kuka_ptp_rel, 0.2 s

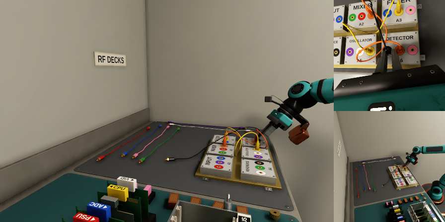R joints 39 -25 130 36 54 114, 456 -179 65, 61 13 -78, 20 -98 -1, 12. Base. Camera 520 740 342, 35 -92 -19, -93 -35 -1

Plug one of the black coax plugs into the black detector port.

PTP_REL {A1 -0.19, A2 -0.09, A3 0.03, A4 -0.08, A5 -0.06, A6 0.23}
GRIP(0.4)
